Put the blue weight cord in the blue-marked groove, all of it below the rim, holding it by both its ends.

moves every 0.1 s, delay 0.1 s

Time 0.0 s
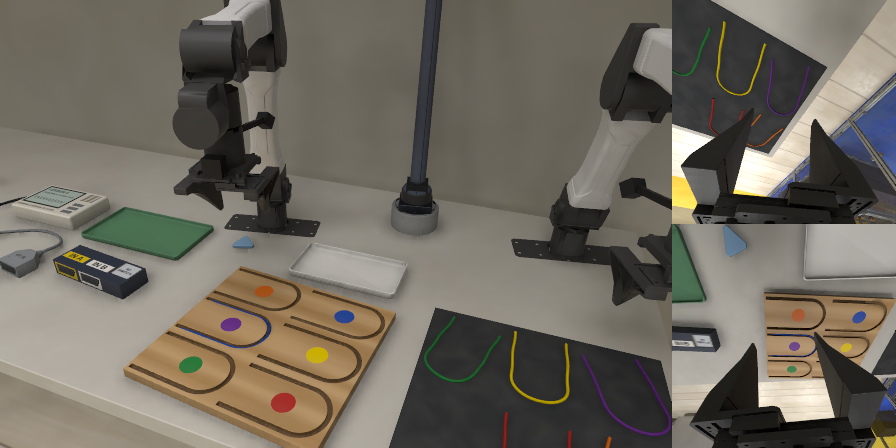C529 R463590423501600502599500484075 L599595371500600501599500484075

hold
R500500498500502500500
R499499496500506500500
R499500492500511501500
R498500489499518502460
R498501489499524502460
R498501488499527501460
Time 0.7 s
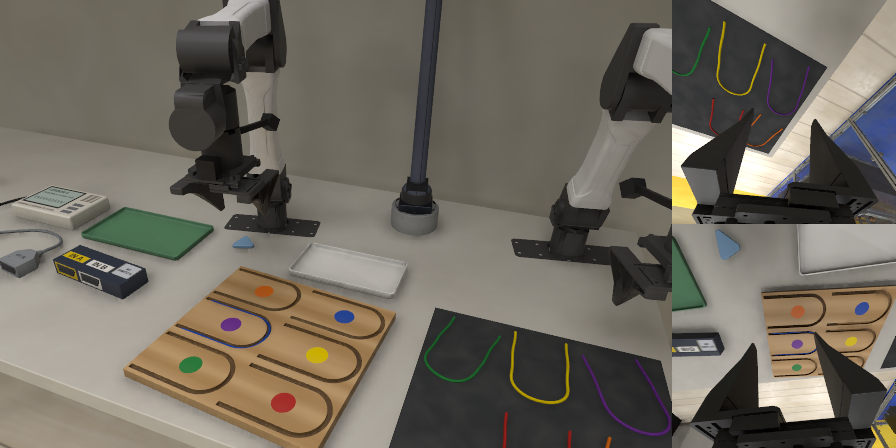C529 R463590421500600502596500471066 L599595371500600501599500484075

R499503488500528501460
R499504488500529501473
R499506490500529501500
R498508491501529502500
R499511493502529502500
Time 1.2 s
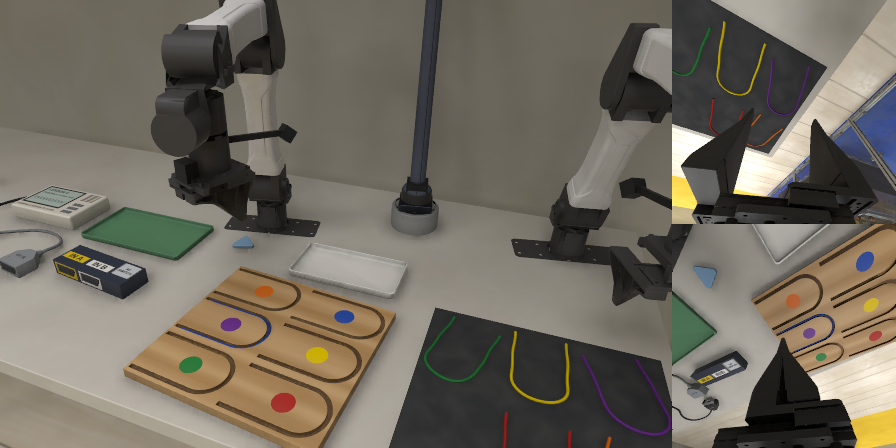C529 R463591417500600502572501431000 L599595371500600501599500484075

R499512493502529501500
R499512491501529501500
R499512490501529502500
R500513490501529502500
R500515490501528501500
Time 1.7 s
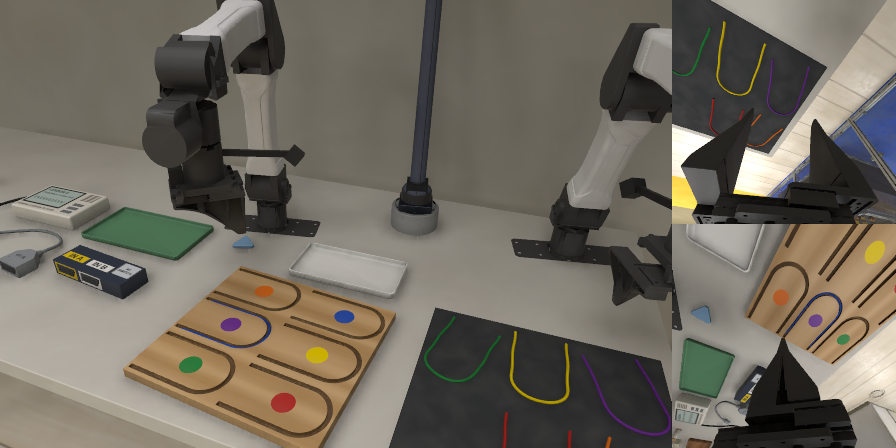C529 R463595412499600503531503405000 L599595371500600501599500484075

R500519489500528501500
R500522489501528502500
R501527488501528502500
R501532487500528502500
R501536488500522501500
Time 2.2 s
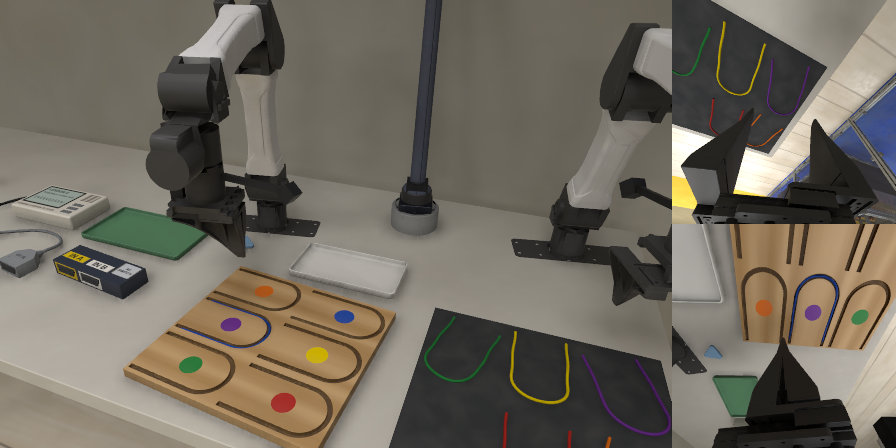C529 R464603407498600503484503401000 L599595371500600501599500484075

R500537491501515501500
R500534494501509501500
R502529497
R502522499501502500500
R501516500
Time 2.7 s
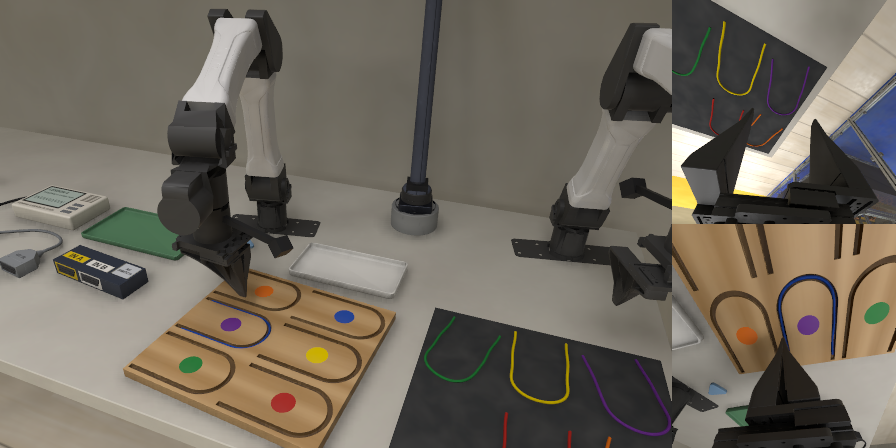C529 R464618402498600503461502408000 L599595371500600501599500484075

R500511501
hold
hold
hold
R501507501
R502510501501501499500
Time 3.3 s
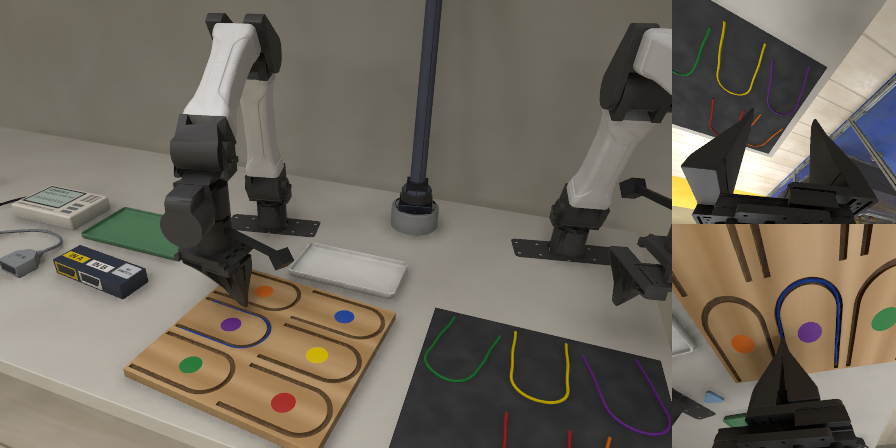C529 R464622402498600503461502408000 L599595371500600501599500484075

R503514501
R504515501502500498500
R504514502
R504514502
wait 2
R504506503
R504499503
R504495504
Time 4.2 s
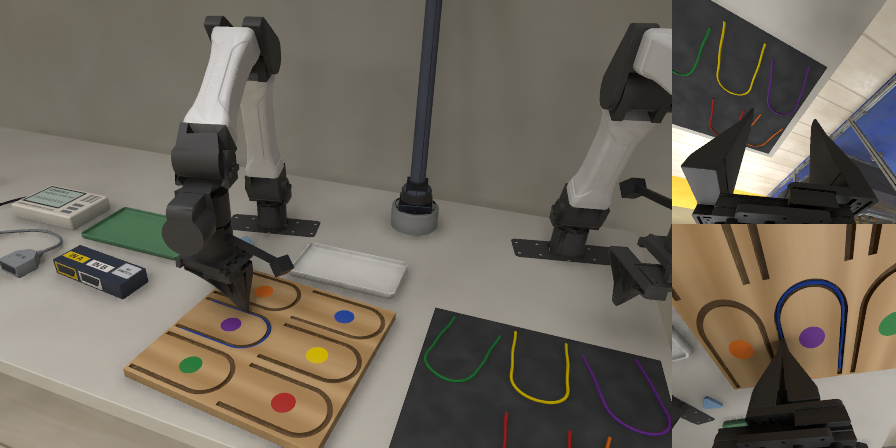C529 R465624402499600503460503408000 L599595371500600501599500484075

R504492503501500499500
R504491499
R503491497
R502495497
R502500497
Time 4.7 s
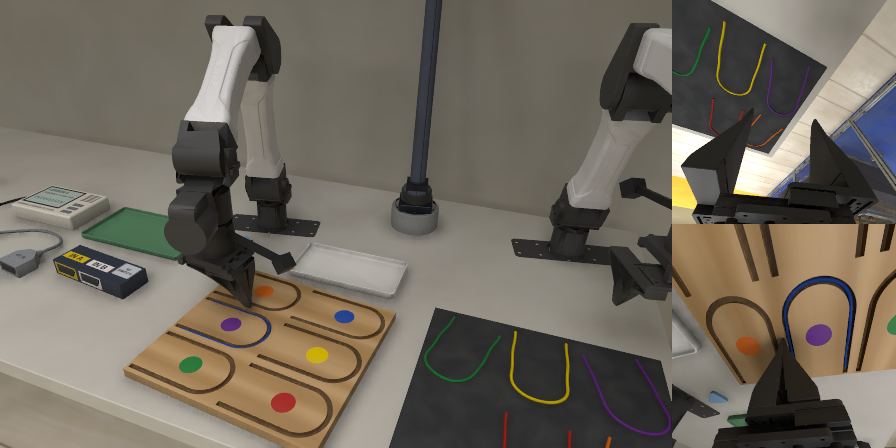C529 R465623404499600507460506408000 L599595371500600501599500484075

R502505498
R502508499
R503511501
R502512501
R502512501
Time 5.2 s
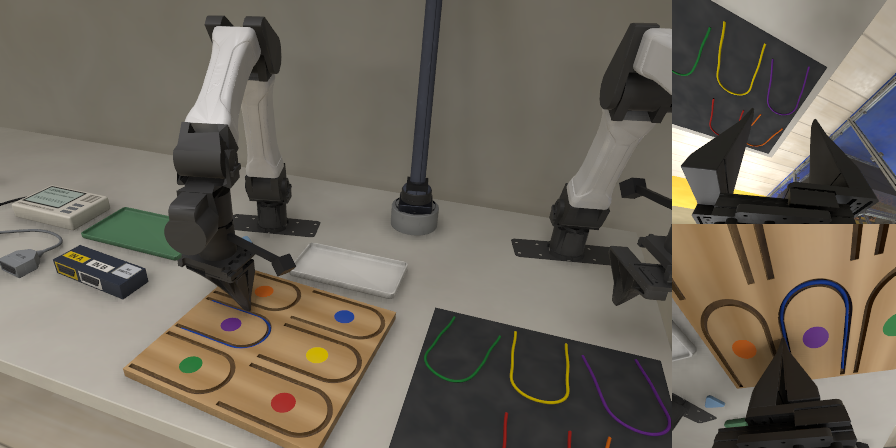C529 R465624403499600504460503408000 L599595371500600501599500484075

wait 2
R502505502
R502499502
R502495501
R502491500
hold
R501493495
R501498496
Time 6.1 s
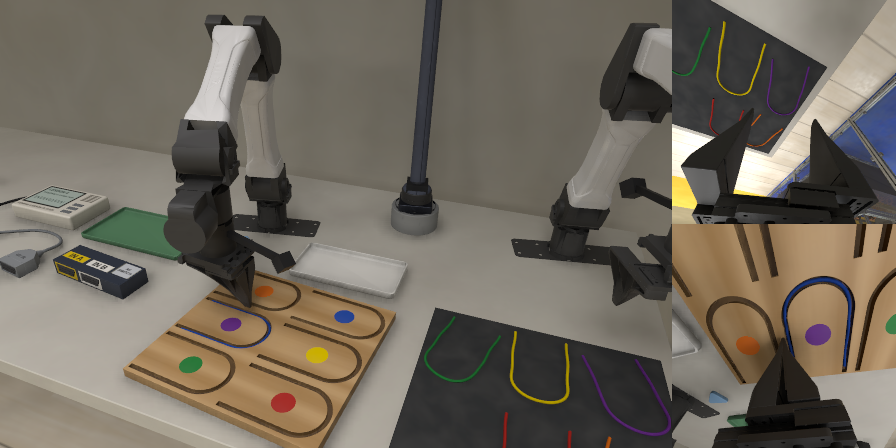C529 R465623404499600506460506408000 L599595371500600501599500484075

R501501496
R502505497
R502509499
R502512501
R502513502
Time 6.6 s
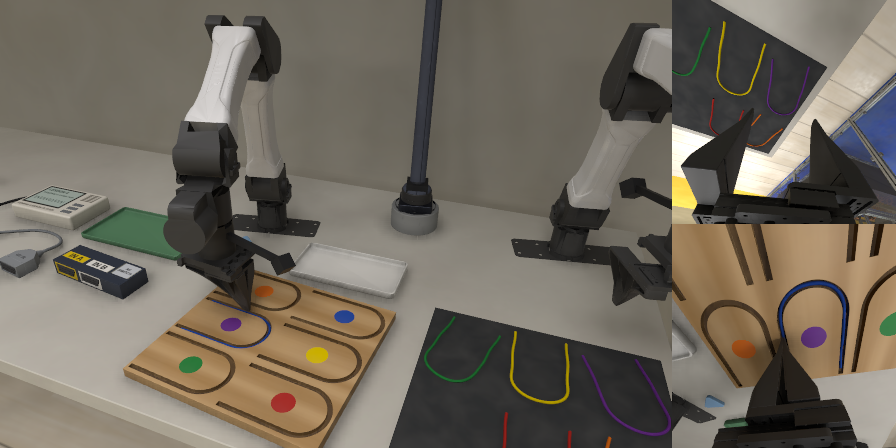C529 R465624402499600504460503408000 L599595371500600501599500484075

R502510502
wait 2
R498509504
R494509505
R491509506
R487509507
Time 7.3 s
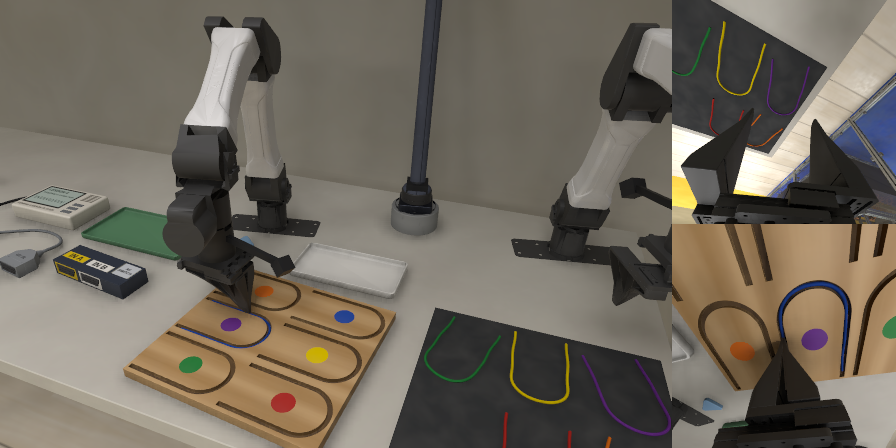C529 R465625402500600503460503408000 L599595371500600501599500484075

R483509508
R481509510
R480509511
R478508512
hold
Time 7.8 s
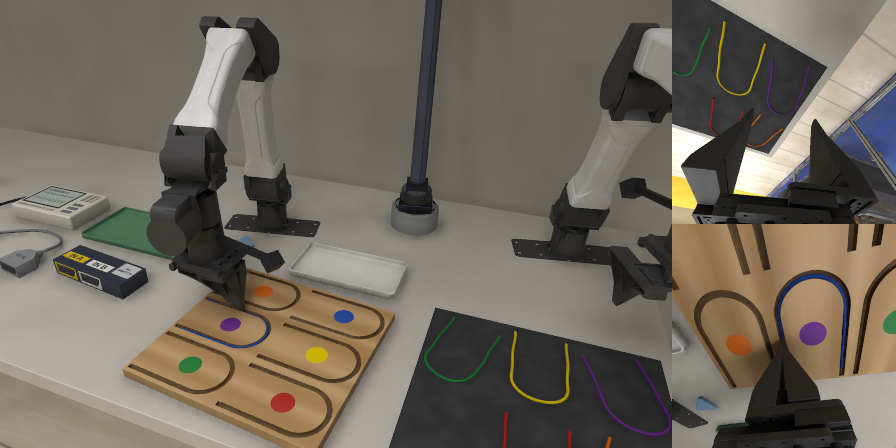C529 R462625403504600502461504408000 L599595371500600501599500484075

hold
hold
hold
R491499502501501505500
R494490497500501505500
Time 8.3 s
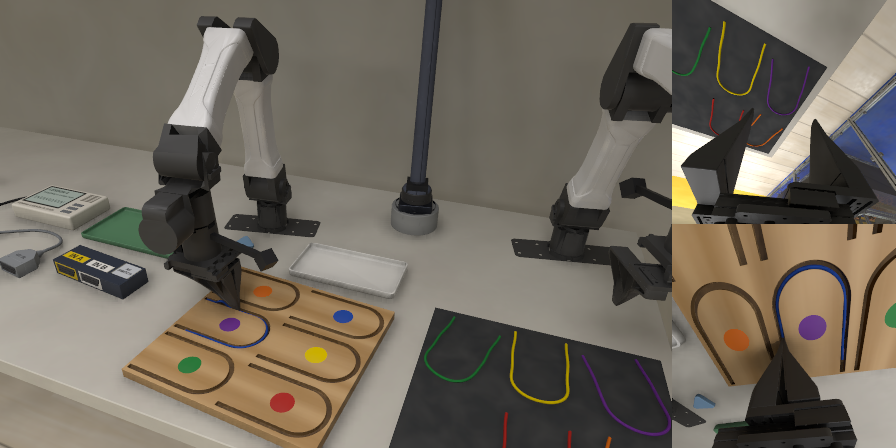C529 R460625404505600502461504408000 L599595371500600501599500484075

R493483497500501507500
R490479497500501508518
R487480501
R483485506
R484493509
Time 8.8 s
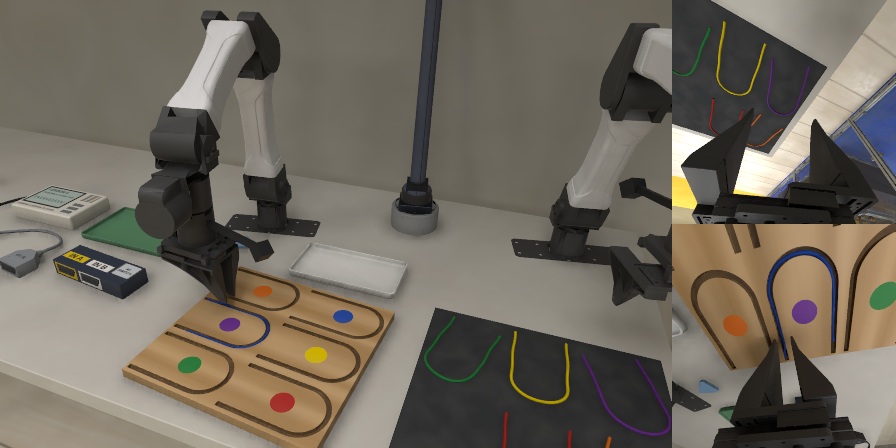C529 R457619404498600503460502409018 L599595371500600501599500484075

R485499509500500501500
R490503509
R494503507
hold
hold
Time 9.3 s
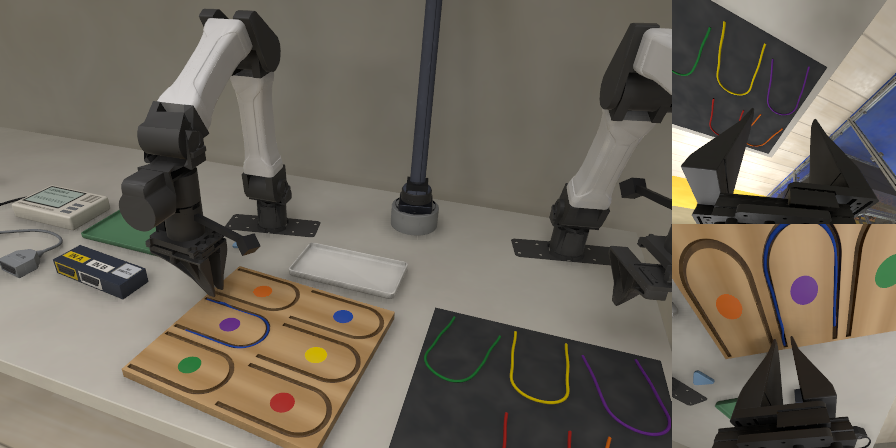C529 R452619407493599513466510406018 L599595371500600501599500484075

hold
R500504500500500500500
R503508499501500499500
R504512500
R505515501501500498500
R507516501
R507515500
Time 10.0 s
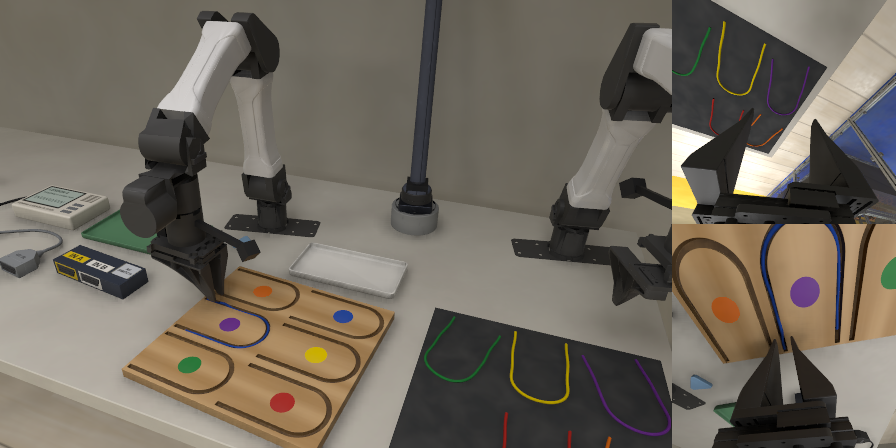C529 R453622407499600504460503409018 L599595371500600501599500484075

R506512499501500499500
R504509500
R505510500
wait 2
R506509498
R508509497501500499482
R508509496
hold
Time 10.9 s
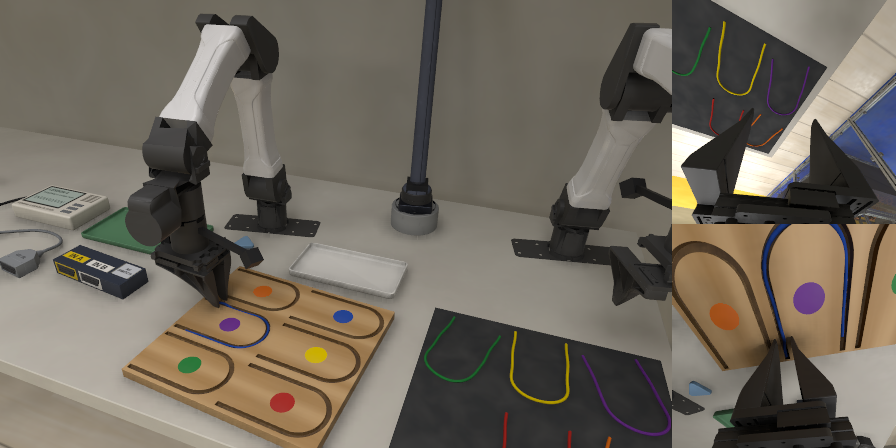C529 R454624407499600504459503409014 L599595371500600501599500484075

hold
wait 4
R506508500 L500499500499503500500
R506507499 L499498500498508501500
R505505499500499498500 L499498500498515501500
R504503498499499499500 L498497502498520502500
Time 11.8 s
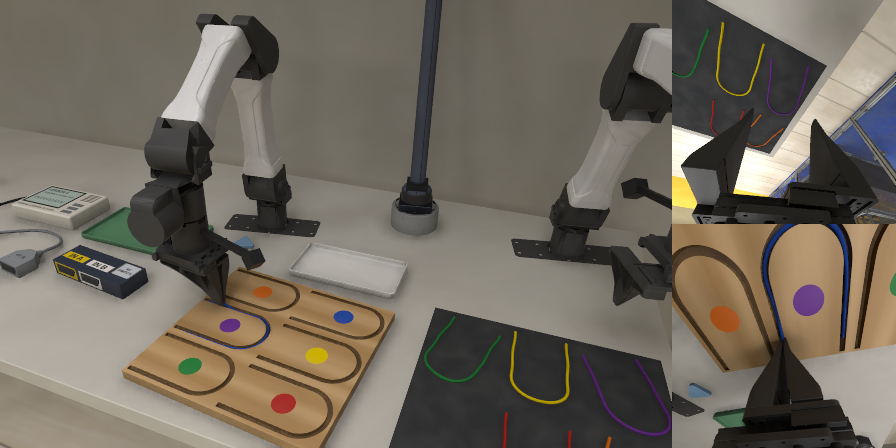C529 R454624406498600504459503409002 L599595371499600500598501480075

R504499498498499499500 L498496502497525502500
R504496498 L498496502496527501500
R505494499 L497497502496528501500
R504491500497499499500 L497498502496529501500
R503488498496499499500 L498498502496529501500
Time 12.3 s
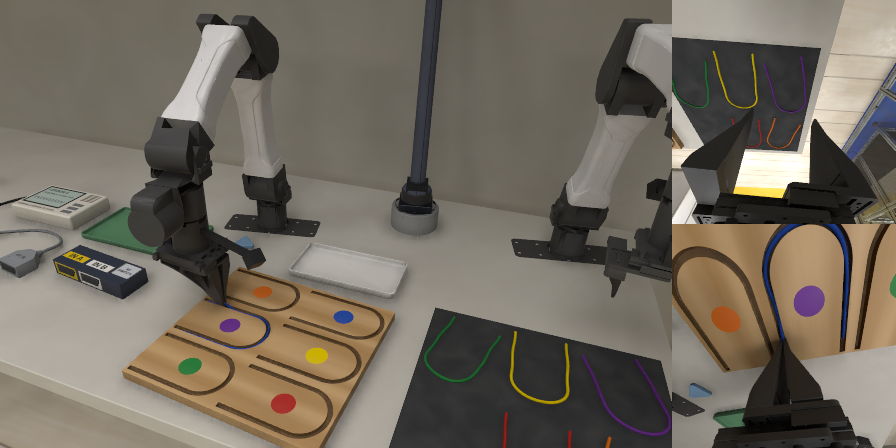C529 R455624406499600504460503408002 L598595371498600498582501443075

R502487496496499499500 L497498503496528501500
R502486496496499499500 L496498503496528501500
R501484496496499499500 L495498504495528500500
R501481496495498499500 L496498504494528500500
R502479495495498499500 L496498506494528500460
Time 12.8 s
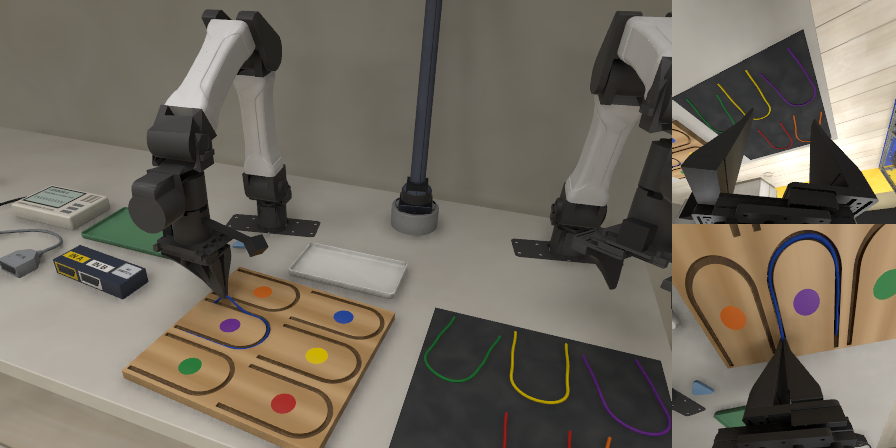C529 R455619406500600499461499408002 L598595372495600494547497412075

R504472494494498499500 L494498509494528500460
R505464491494497499500 L491498513494527500460
R507454486494497498500 L488498517493525499477
R511448480495496497500 L487498521493521499500
R517447474494495497500 L483499525493518499500
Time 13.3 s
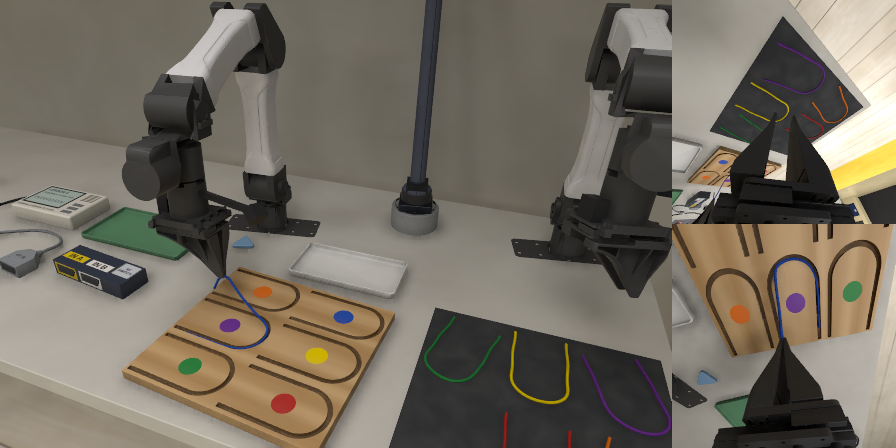C529 R457606402502600492463493407002 L594595377492599487504487401019

R522450471494495497500 L481500528494515500500
R532457471496495498500 L479500530495512500500
R541463471496494499500 L479499531496509500500
R548470471496494499500 L479499531497508501500
R550477472495494500500 L480500531497507501500
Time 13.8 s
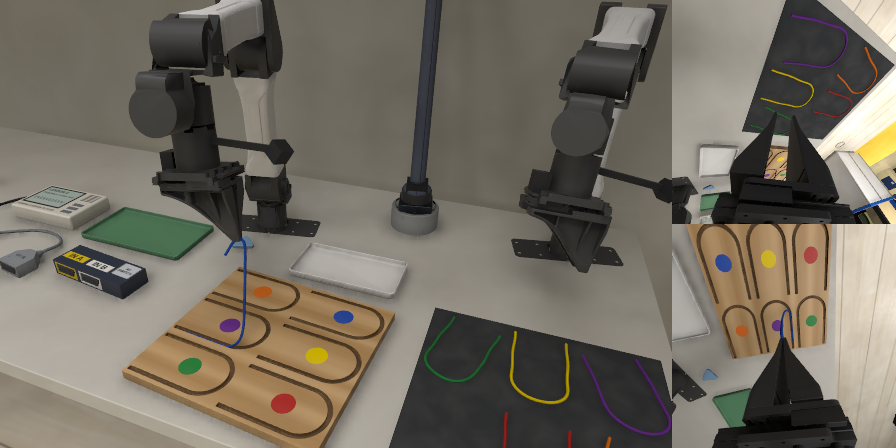C529 R470583389506598483472485405002 L584594389488597481480479404019

R552484473495494500500 L481501530497506501500
R554492474496493500500 L482501528498506501500
R555506479499492500500 L485501522499506502500
R555519486501491500500 L489501517500507502500
R547530507502491501500 L495501509500505502500
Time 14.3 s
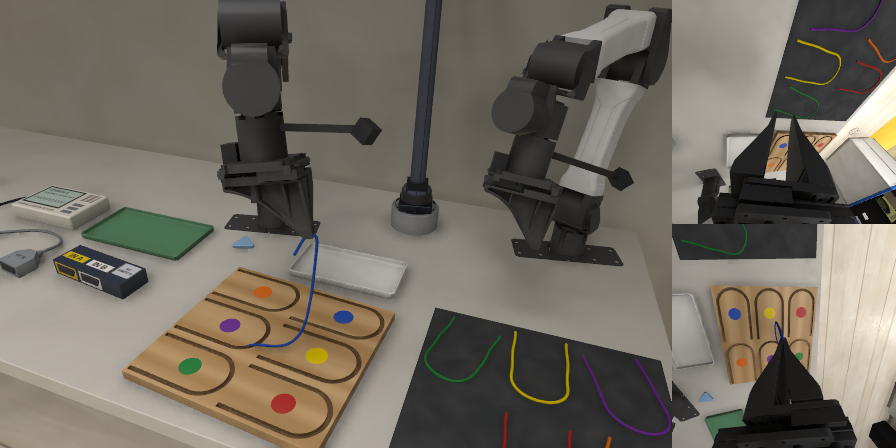C529 R495577377509597477483478404002 L575595403484597480469476408019

R536536525501493501500 L498500504500503502500
R523543539503494501500 L496501502501503501500
R514543541502494501500 L493502501
R510542540502495501500 L486503500501502501500
R507542538503497501500 L478502500
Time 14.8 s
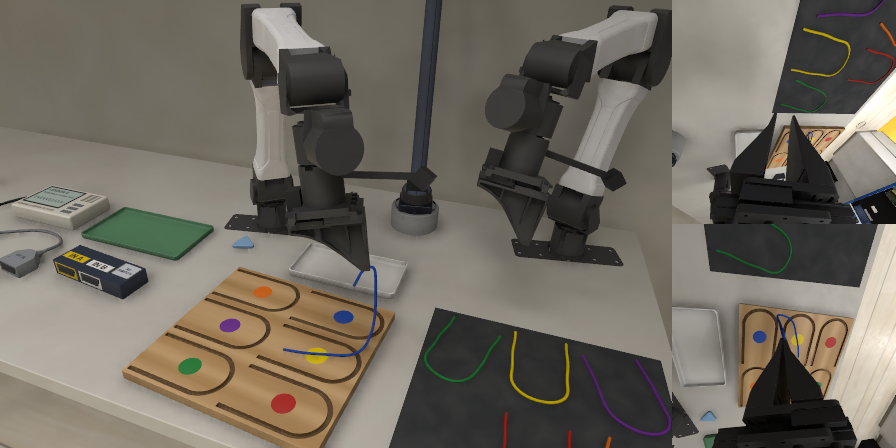C529 R511596389511598483496483402002 L573595405481597482465476410019

R499544530507500500500 L467505501500501502500
R489543521510503500500 L460508502
R487535515510505500500 L458509503
R487527510508505501500 L460507503500500502500
R489522507506504501500 L464505504
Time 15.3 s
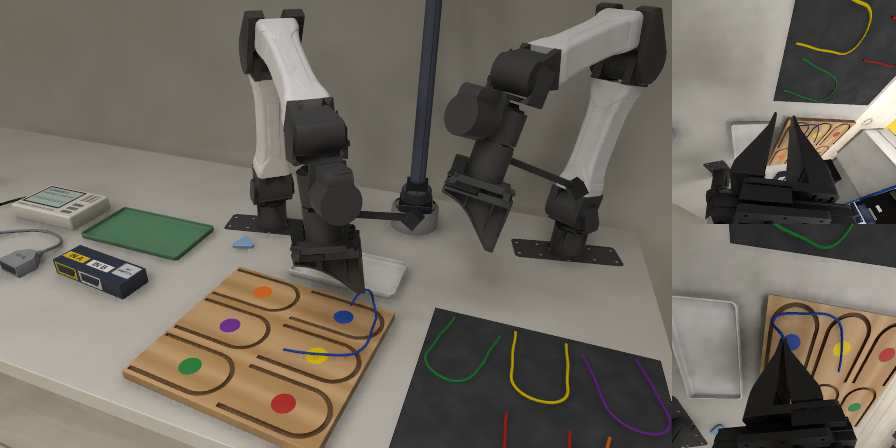C529 R509615401510599493496494400002 L559599406480597484463477410019

R492519505504503500500 L468505504500500502500
R497516504503501500500 L475504503
R502513502 L480503501500500501500
R504510500 L486501500
R503507500501500499519 L490500499
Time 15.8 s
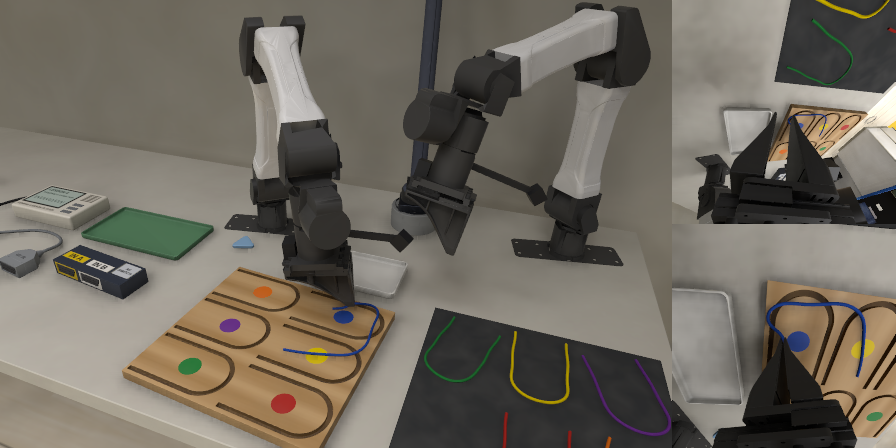C529 R506622403508600498493499400001 L547601408479596485464478410019

hold
hold
hold
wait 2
R501494499500499499500 L493500497
R499485495499500499500 L488500496
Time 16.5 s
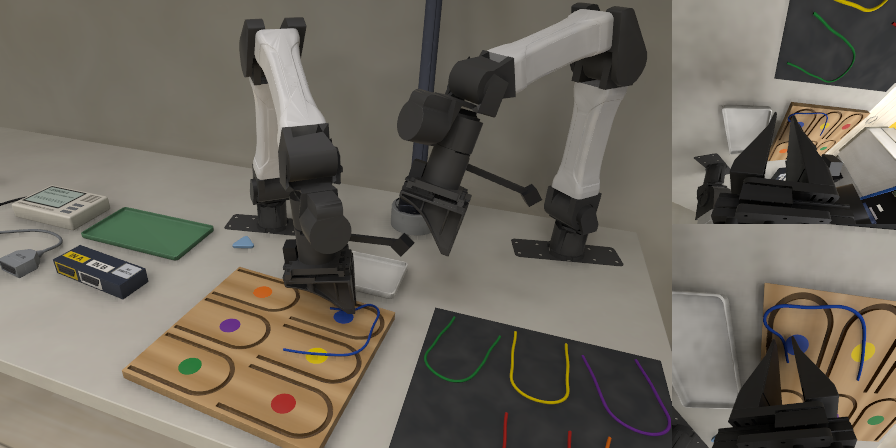C529 R506623403509600498493499400020 L545602408479597485464478410019

R494480490 L478502496502499499500
R486480482500501499500 L468505495504498498500
R474486470501503498500 L460511493508496496500
R466494462501504498500 L458515492511495493500
R464501463502505499500 L454520493511496493500
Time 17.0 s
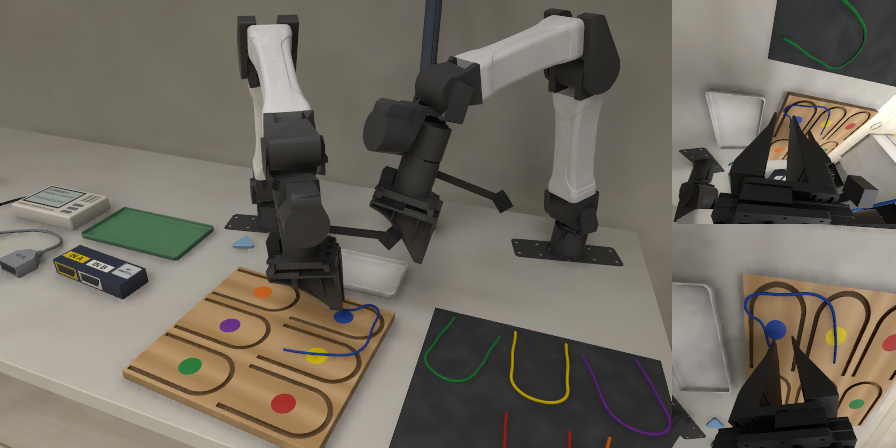C529 R500616394510599498490499400020 L532604405482598491466485407019

R469502470502505499500 L452524495509498494500
R475502477502504498500 L456528494506499495500
R479502482502503498500 L459530494505500497500
R485506487501502497500 L467528496503501499500
R490510492500501496500 L473525497502502502500
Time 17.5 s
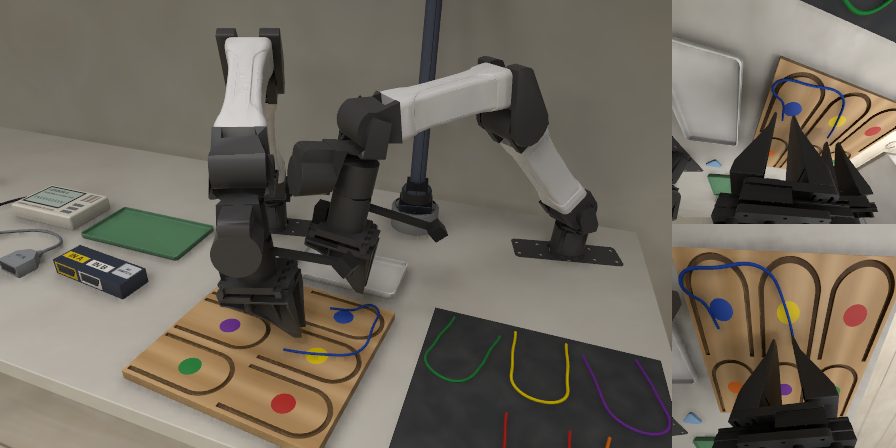C529 R487617381511599500483501401020 L511615401490599502468499405019

R494513497500500495500 L482522499501503502500
R497514500501499495500 L487522500501503501500
R498513503502499496500 L492520500501503500500
R499510503501499497500 L495517501
L497512502501502500500
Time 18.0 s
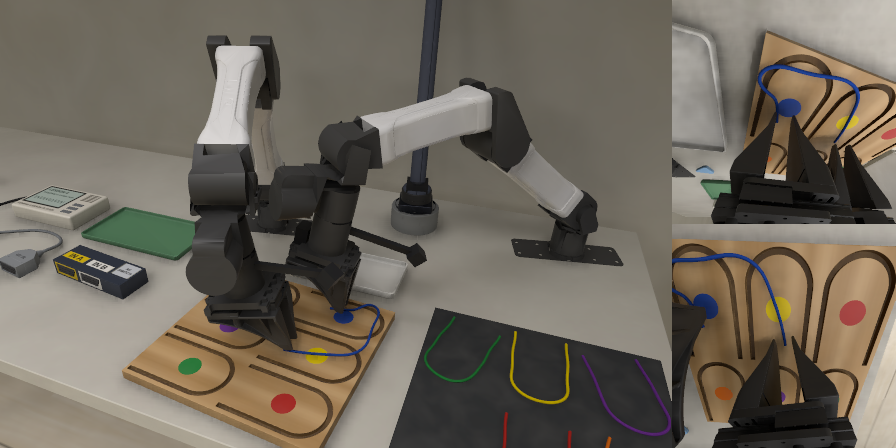C529 R484621380517598499484502401020 L505622399487599503465498406019

hold
R499504501501500499500
hold
hold
hold
R500504501 L499503503
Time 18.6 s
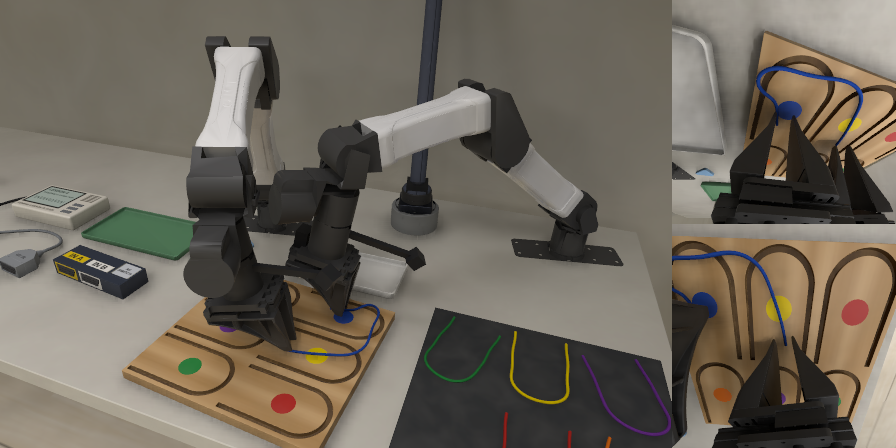C529 R484621380518598499484502401020 L504622399486599503465498406019

R501505501 L499498503501501500500
R501506501501501499500 L498497503500501500500
R502507501 L497499504499502499500
R502506501502503499500 L496500505498503499500
R501505500 L495501505498503500500
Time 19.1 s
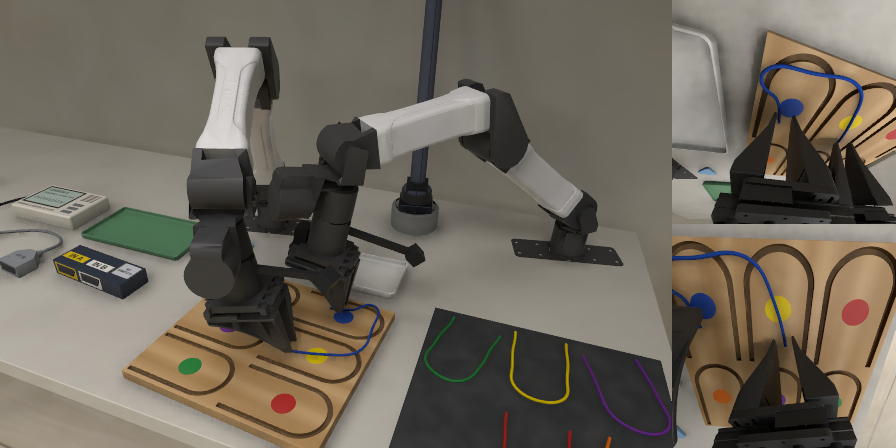C529 R485622380518598499483502401020 L504621400487599502464498407019

R502507501501503499500 L497506505499503499500
R502510501502502499500 L498511504
R502511501 L499514503
R503509500501501499500 L500516502499501499500
R503508500 L501515502
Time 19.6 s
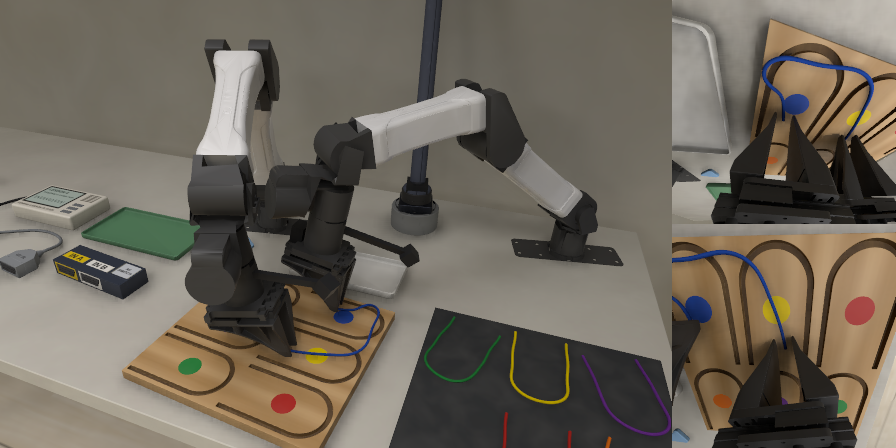C529 R485624380518598500480503402020 L502623401487599501461496408019

L501513502
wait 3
L500515501
L500517501
hold
R502509501501500499480 L500517501501500498480
hold
hold
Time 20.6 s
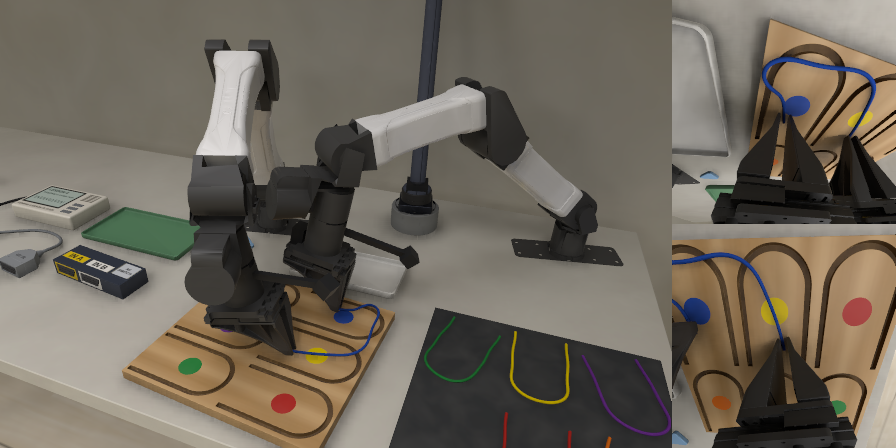C529 R485624379519598498480502402003 L503623401487599501462496408003

hold
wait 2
R503495500500501501500 L500500499498502500500
R505481497498503502500 L502484500497503501500
R512466497498504504500 L509469501495504501500
R518454497496504504500 L516458503495505501500
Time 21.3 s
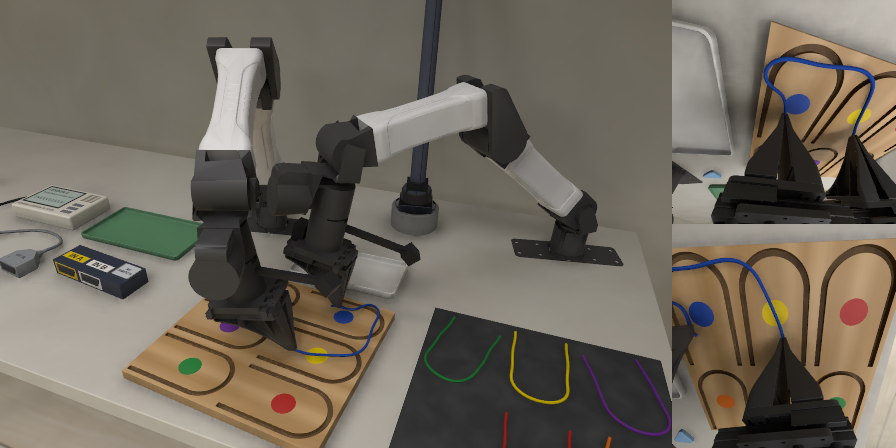C529 R486621379517599498477502403002 L503621401487599499460494409001

R523449497495503504500 L520450504494505502500
R526453499 L521448504494504503500
R529463501498499503500 L526454504
R530473503499496503500 L528463503497501501500
R528478503499493502500 L528472505
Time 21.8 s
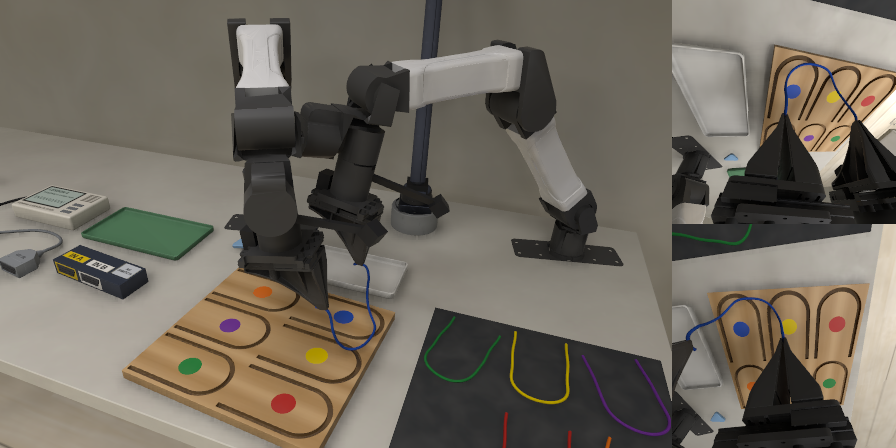C529 R498603379512599495476498403002 L513601402484598493455486412001

R525482502499492501500 L527478504
R522488501500492501500 L523481503499500500500
R518493501500493502500 L519484501
R513496501500495502500 L514488500499499500500
R509497500500496501500 L510491499
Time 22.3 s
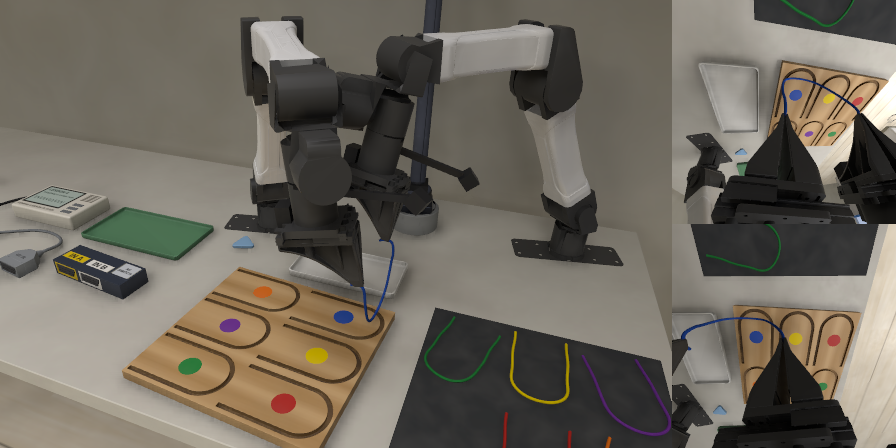C529 R509595381511599494487496401002 L522593405483598492455485412001

R505499499 L508494499
hold
hold
hold
hold
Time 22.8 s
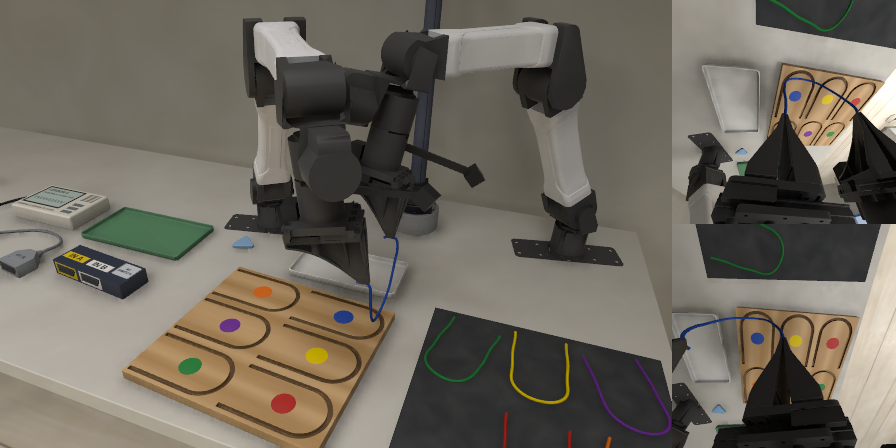C529 R510594381511599494489496401002 L523592405484598491456485412001

hold
hold
hold
hold
hold
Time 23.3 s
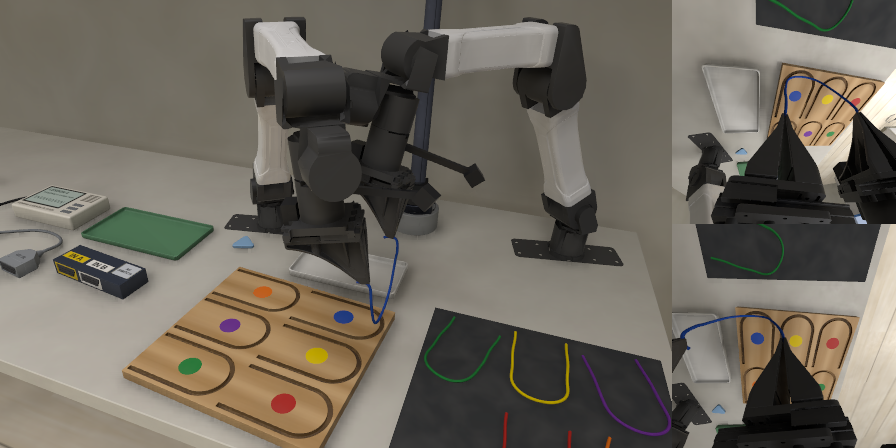C529 R510594381511599494489496401002 L523592405484598491456485412001

hold
hold
hold
hold
hold
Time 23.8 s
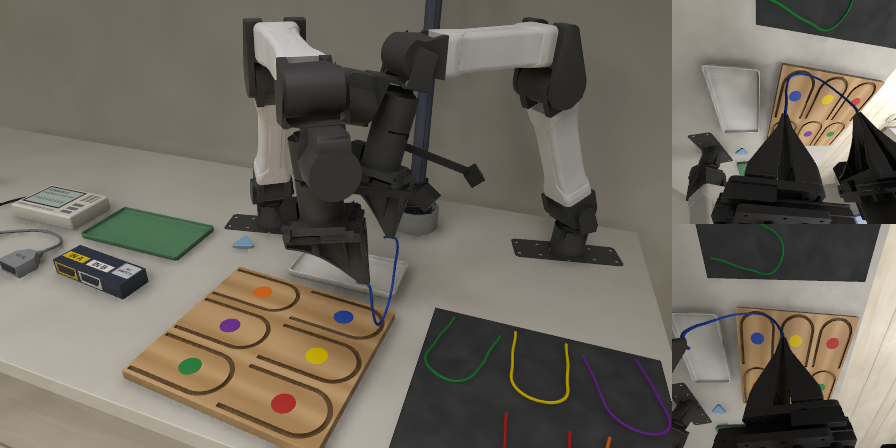C529 R510594381511599494489496401002 L523592405484598491456485412001

hold
hold
hold
hold
hold
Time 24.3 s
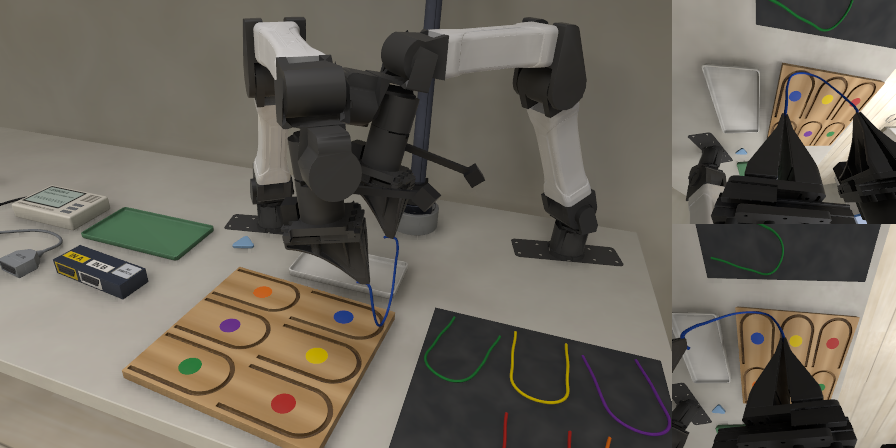C529 R510594381511599494489496401002 L523592405484598491456485412001

hold
hold
hold
hold
hold
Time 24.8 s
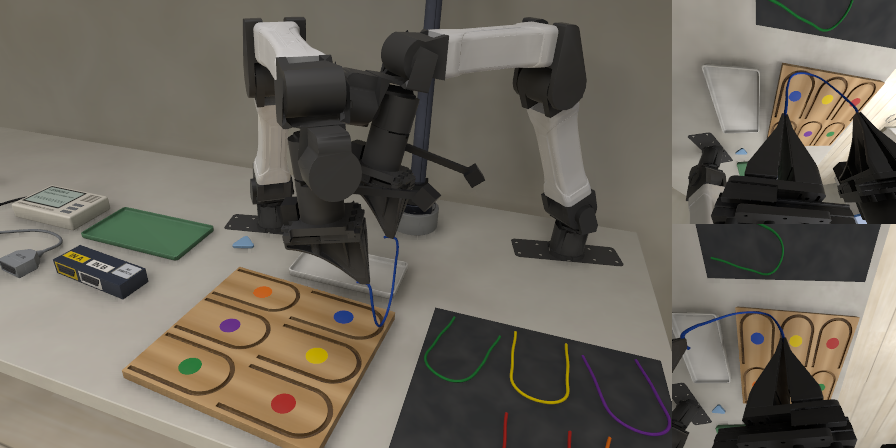C529 R510594381511599494489496401002 L523592404484598491456485412001

R501504499501500500500 L504502500501500499500
R501507499502500499500 L504508499502500498500
R501512499504500498500 L503513498503500497500
R501516499505501498500 L502518496503500497500
R499520498505502498500 L501524498504500496500
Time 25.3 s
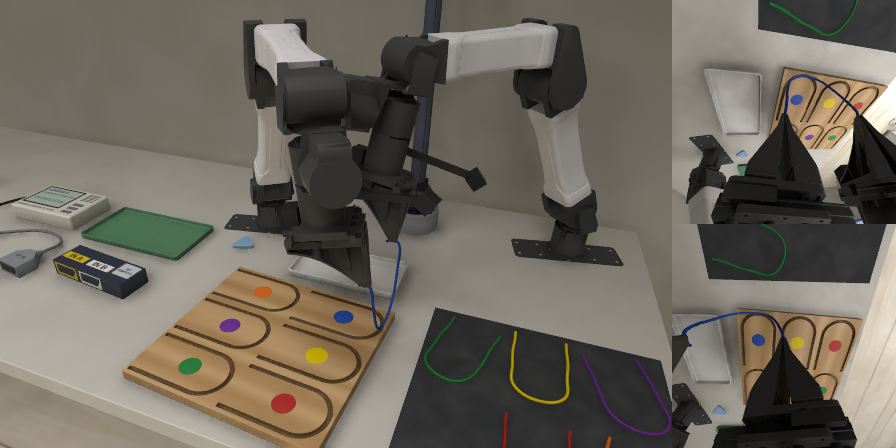C529 R510597381512599497488498401002 L524594404485599494456488411001

R496521498504503498500 L499526500504500496500
R492517499503504497500 L492523504
R488511502501504498500 L486518506502500500500
R485509504501504498500 L483516507
R484506507501504498500 L480515507
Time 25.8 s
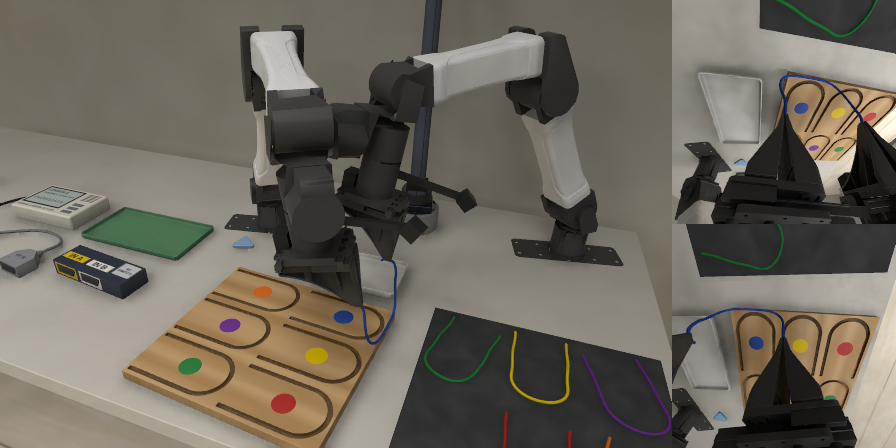C529 R507604380515599501484503401002 L522603405488599498456493411001

R485504509500505498500 L478514506500501502500
R486503512499505498500 L476514504500501503500
R487505513500505497500 L476514503500501504500
R487508513501505496500 L474517502500500504500
R487512513501505496500 L477520502500501504500
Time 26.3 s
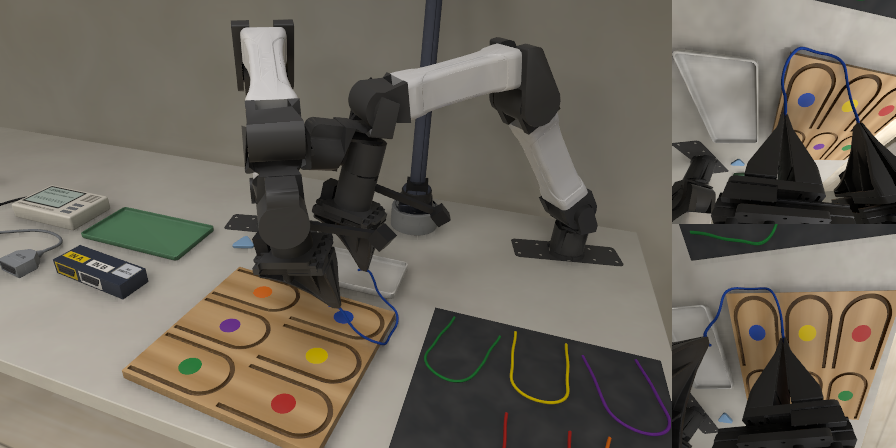C529 R500608385517598502477506403002 L513609407485599498455491411001

R487513514501505496500 L479523503500501503500
R487512513501504496500 L479520503500501504500
R487510512501504496500 L478518504500502503500
R489509510501503496500 L480516504501502502500
R490507508 L484515504501502501500
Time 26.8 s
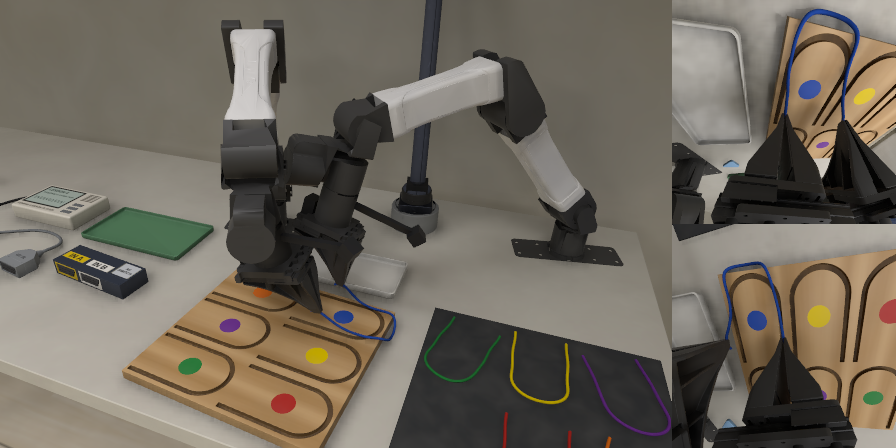C529 R493616391523597504470511405002 L503617407480598497454488412001

R493505504500501498500 L489511503
R495502503 L491508502
R498499501499500498500
L494503501500501501500
R500498500
